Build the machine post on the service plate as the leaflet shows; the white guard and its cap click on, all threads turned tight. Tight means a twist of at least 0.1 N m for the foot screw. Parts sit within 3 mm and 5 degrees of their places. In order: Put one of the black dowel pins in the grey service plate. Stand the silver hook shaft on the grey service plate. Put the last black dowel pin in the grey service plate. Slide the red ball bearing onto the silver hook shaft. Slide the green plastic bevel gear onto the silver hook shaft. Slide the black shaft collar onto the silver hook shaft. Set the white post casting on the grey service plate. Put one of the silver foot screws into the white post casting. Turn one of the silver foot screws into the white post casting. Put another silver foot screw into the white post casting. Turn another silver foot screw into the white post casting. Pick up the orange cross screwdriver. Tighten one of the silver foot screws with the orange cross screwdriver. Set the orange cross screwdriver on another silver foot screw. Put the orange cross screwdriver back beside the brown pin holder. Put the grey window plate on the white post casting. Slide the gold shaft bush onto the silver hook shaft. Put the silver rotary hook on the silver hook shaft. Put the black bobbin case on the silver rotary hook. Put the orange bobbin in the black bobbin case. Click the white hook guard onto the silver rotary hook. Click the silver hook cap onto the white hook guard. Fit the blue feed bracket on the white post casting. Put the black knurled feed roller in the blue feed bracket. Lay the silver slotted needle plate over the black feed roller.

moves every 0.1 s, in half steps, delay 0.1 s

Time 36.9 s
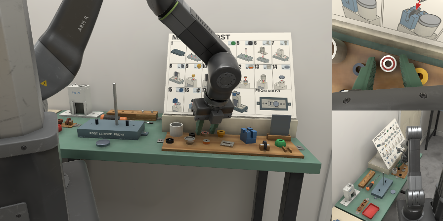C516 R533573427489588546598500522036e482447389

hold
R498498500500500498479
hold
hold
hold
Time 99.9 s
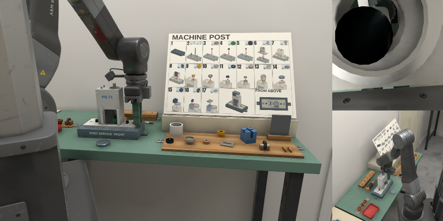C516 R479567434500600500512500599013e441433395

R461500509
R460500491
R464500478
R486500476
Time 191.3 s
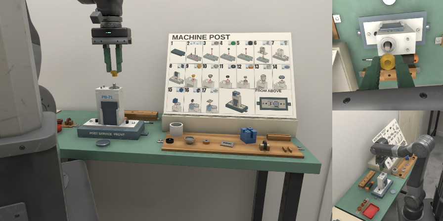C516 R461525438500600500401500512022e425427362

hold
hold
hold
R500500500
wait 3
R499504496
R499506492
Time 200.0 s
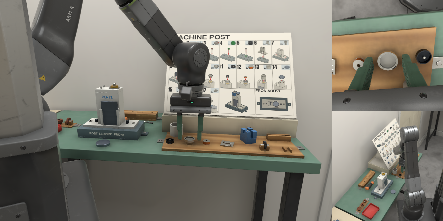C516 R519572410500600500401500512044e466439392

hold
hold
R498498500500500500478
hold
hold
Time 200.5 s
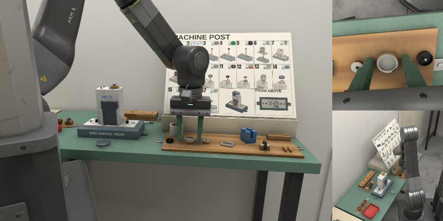C516 R519572410500600500401500512044e466440393

hold
hold
hold
R500482500
R498460500500502500500
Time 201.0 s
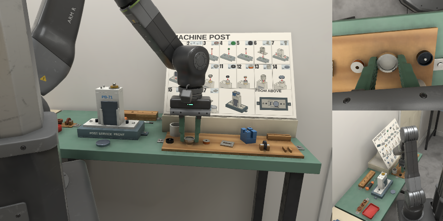C516 R519571411500600500401500512031e466439392

R487436504500512500500
R469424511500526500500
R447428521500546500500
R428438528500562500500
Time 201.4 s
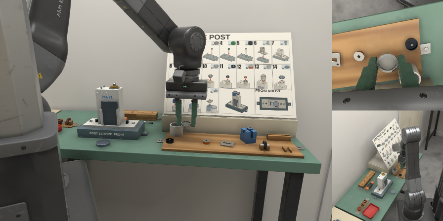C516 R513557413500600500405500531031e453433385

R424450531500570500500
R428456528500572502500
R432462528500572502500
R434462527500572502500
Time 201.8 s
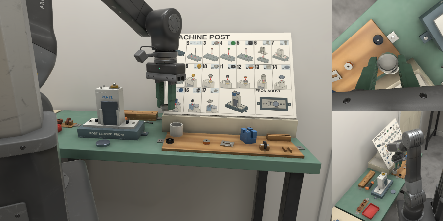C516 R498547419500600500433500574031e440429379

R434464527500572500500
R436464527502572500500
R433462526502574502500
R433460526500574502500
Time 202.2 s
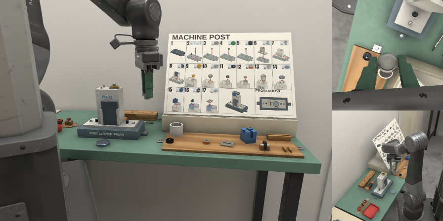C516 R484539425500600500481500598031e431428371

R430460530500572502500
R426458533502570500500
R424456531502566500500
R428460528500556502500
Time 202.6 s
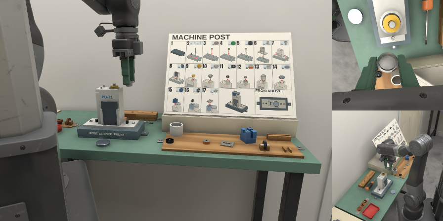C516 R469531432501600500531499595031e425427363

R445474523500538502500
R464490516500522502500
R483498507
hold
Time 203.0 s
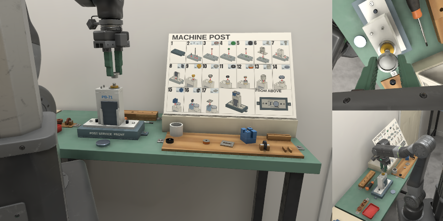C516 R461527435500600500549500587031e425427361

hold
hold
R498502500
R496506501
R496510501
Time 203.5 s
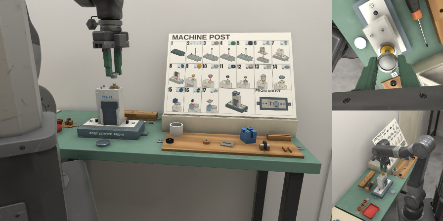C516 R461528435500600500549500587031e425427361

R496510501
R498510500
R498510500
R500510500
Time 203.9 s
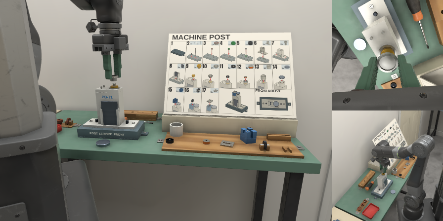C516 R460530436500600500549500587031e425427362

R500510500
R500510498
R498510498
R498508500
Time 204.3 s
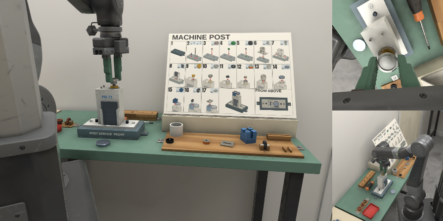C516 R460533435500600500549500587031e426427363

R498508500
hold
hold
R500500500
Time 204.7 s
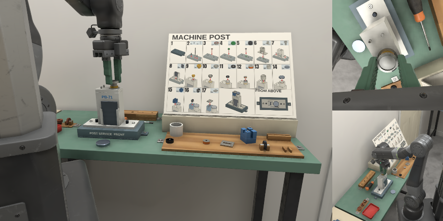C516 R460534436500600500549500587031e426427364

hold
R500500500500502500510
R500500498500500500509
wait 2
R498500500
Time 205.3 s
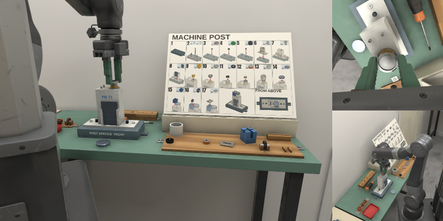C516 R460534435500600500549500587040e426427364

hold
hold
hold
R500480500
R504466497
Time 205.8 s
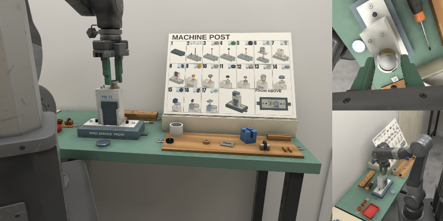C516 R460532436500600500549500587040e426427363

R522470488500498500500
R543488477500494500497
R560522470500488500500
R569552464500484498500
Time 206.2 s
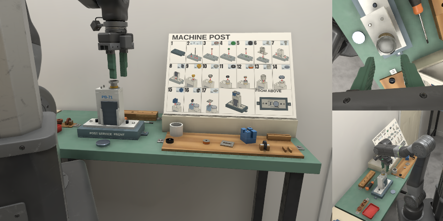C516 R468530431499600501544500590040e425427363

R573568461500480498500
R573570461500478498500
R573570461500478498500
R573570463500478498500
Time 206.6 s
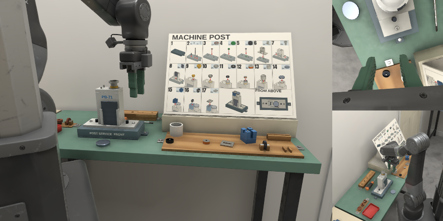C516 R484545423499600501530500595037e432428373

R573570461500478498500
R573568461498480498500
R565564467498484498500
R556556472500486498500
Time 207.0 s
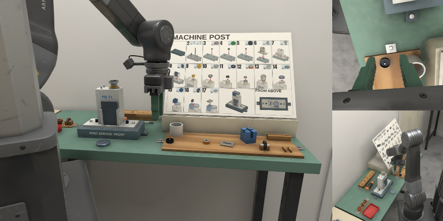C516 R499560415499600500517500599037e446431384

R537546481
R518534489500496498500
R505518495
hold
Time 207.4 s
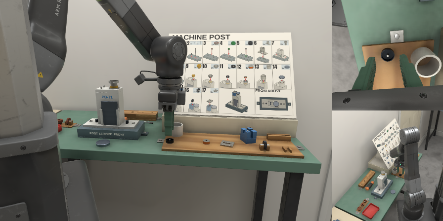C516 R505567412499600500512500599037e454434389

hold
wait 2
R498516500
R498530502
R500532502
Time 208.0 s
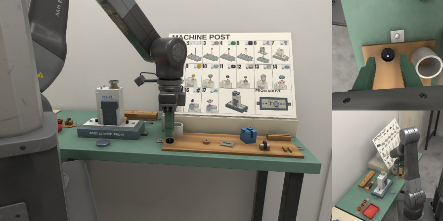C516 R504569412500600500512500599037e457436391

R500522500
R498510498
hold
hold
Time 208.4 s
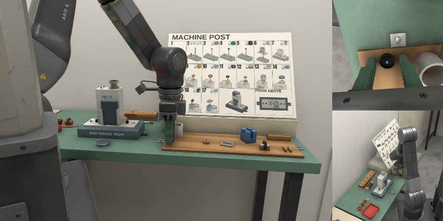C516 R505573413500600500512500599037e459437393

R498500500500500500478
hold
hold
hold
hold
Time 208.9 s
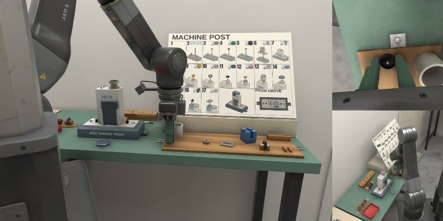C516 R505574413500600500512500599023e459437393

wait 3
R498480498
R496458501
R489434504500496500500
R478420512500490500500
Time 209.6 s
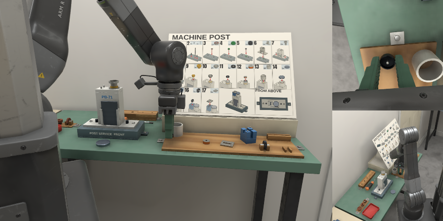C516 R504566413500600500511500599023e453434388

R455416524500484500500
R435418533500478500500
R423422537500474500500
R420426540500470500500
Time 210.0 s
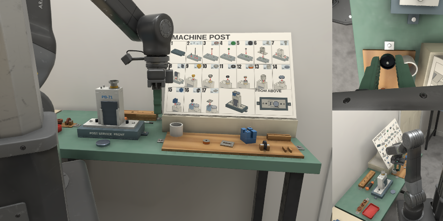C516 R492548420501600500496500600023e436429377

R420428542500468502500
R420426542500468502500
R420426542500470502500
R420428542500474502500
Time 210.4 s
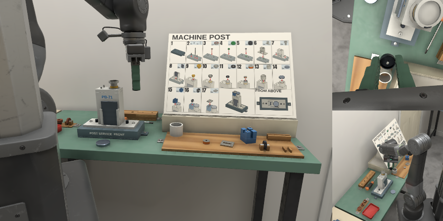C516 R475532428501600500473500596023e426427365

R422438540500478502500
R431454536500482502500
R455488524
R482518511500496500500
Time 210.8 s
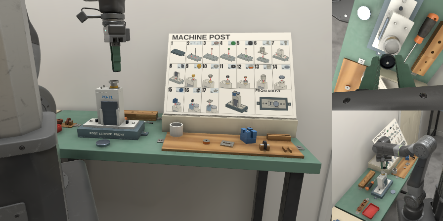C516 R461523435500600500462500592023e425427360

R496522503
hold
hold
hold
R498504500502500502500
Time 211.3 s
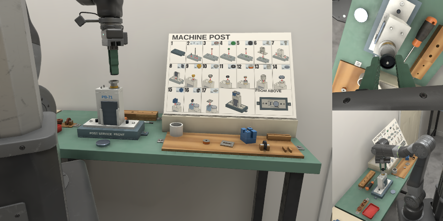C516 R461526436500600500461500592023e425427361

R498508498507500503500
R498510498509500503500
R496508499511500502500
R496510499511500504500
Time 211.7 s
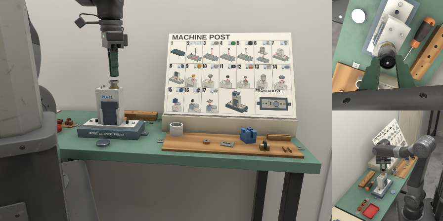C516 R461528436498600504461495592023e424427359

R496510499509500505500
R498508500
R498508500502500502500
R498508500
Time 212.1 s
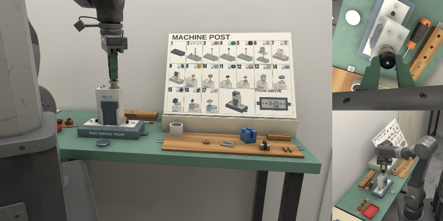C516 R460530436496599510461490592023e424427358

hold
R500502498
hold
R500502498493500497500
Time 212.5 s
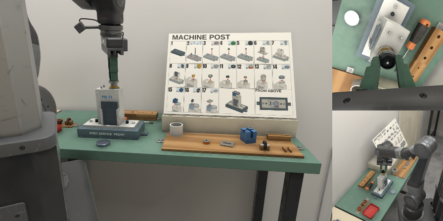C516 R460531436496599510461489592023e424427359

R500502498489500494500
R500502500487500494500
R500502502487500494500
hold
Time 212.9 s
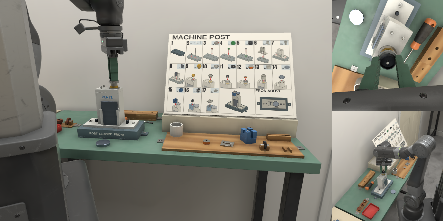C516 R460531435499600502461498592023e425427362

R498502500
hold
hold
R500502500
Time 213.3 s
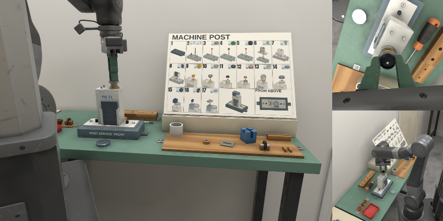C516 R460531435500600500461500592023e425427363

hold
R500500500500500500510
R498500500500500500509
hold
hold
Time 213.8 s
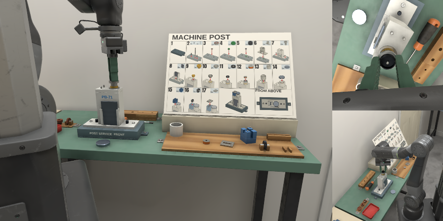C516 R460531436500600500461500592023e425427363

R500500500
hold
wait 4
R498482500
R504466497
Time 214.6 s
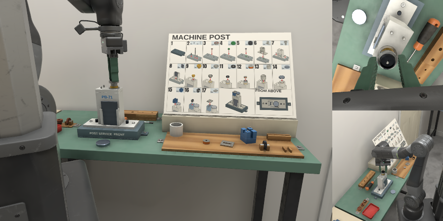C516 R460531436500600500461500592032e425427363

R527470489
R552488481
R573514475
R582538472
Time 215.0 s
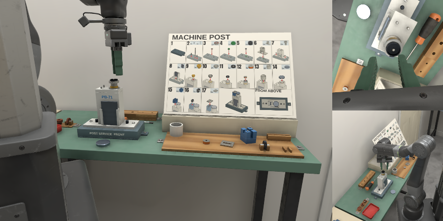C516 R468527433500600500461500592032e425427363

R586552469
R586554469
R586554469
R586554471
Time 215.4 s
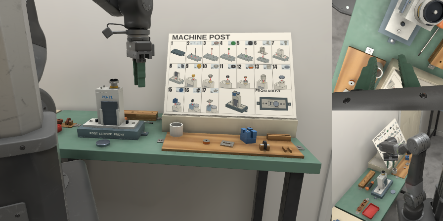C516 R486537427499600500461500592032e433428374

R586554471
R586552469
R588552469
R588552469
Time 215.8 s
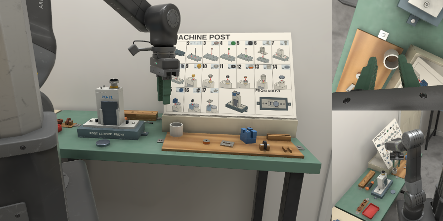C516 R505549420499600500461500592032e447431383

R586554469
R584552471
R577548473
R563544477
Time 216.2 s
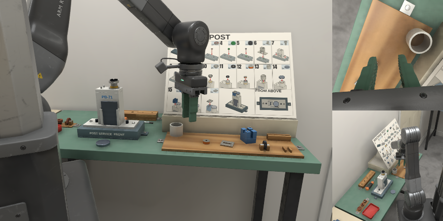C516 R523560414499600500461500592032e463438389

R542538485
R523528492
R508514497
hold
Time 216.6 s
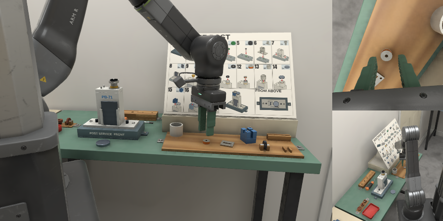C516 R532567411500600500461500592032e471441392

R498500500
hold
R498502500
R498512498
R498524498
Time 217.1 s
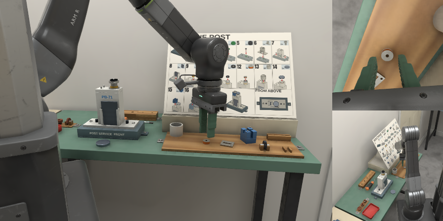C516 R532568411500600500461500592032e471442392

R498526498
R498520500
hold
R498502500
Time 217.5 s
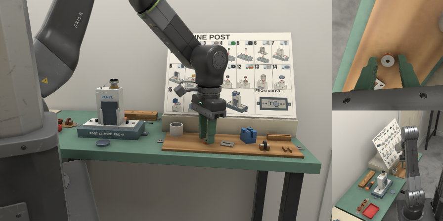C516 R532573411500600500461500592032e474444394

hold
R498500500500500500479
hold
hold
hold
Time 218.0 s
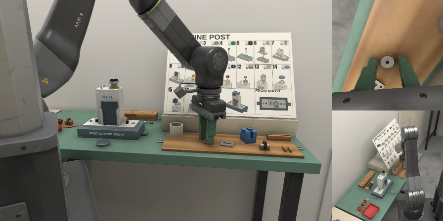C516 R532573411500600500461500592019e474444394

hold
hold
hold
R498498498500500500490
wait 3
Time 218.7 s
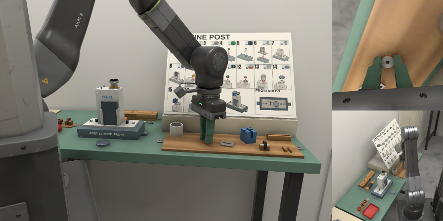C516 R532573411500600500461500592018e474444394

R492486503
R483470507
R462456513
R442448518
R425442525
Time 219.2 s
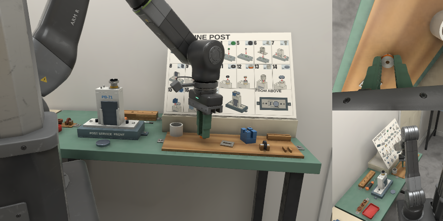C516 R526566413500600500461500592018e465438391

R416438529
R414436531
R414436529
R414438529
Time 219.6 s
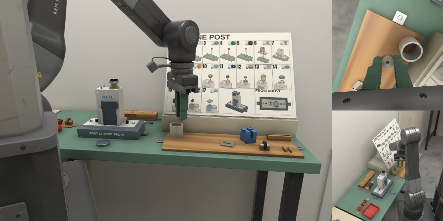C516 R509553419500600500461500592018e447431384

R414438529
R414436531
R414436531
R412438529
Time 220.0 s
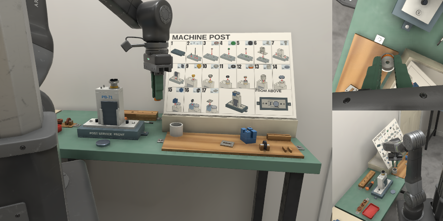C516 R491540425500600500461500592018e432428373

R412438529
R414436529
R416438530
R420450530
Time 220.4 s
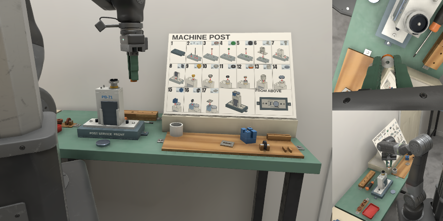C516 R473526431501600500461500592018e425427362

R429468526
R456498516
R483520507
R496520503
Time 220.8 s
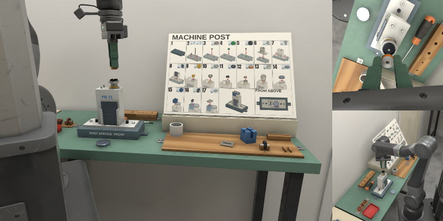C516 R461522435500600500461500592018e424427359

hold
R500500500
hold
R500500500
R498504500504500501500
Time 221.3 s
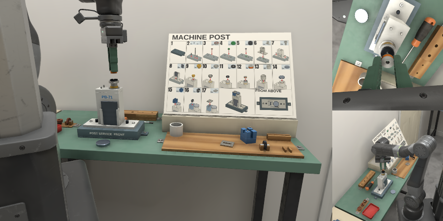C516 R461524436500600500461500592018e425427360

R498508498509500503500
R500510498509500505500
R500510498509500505500
R498510500509500503500
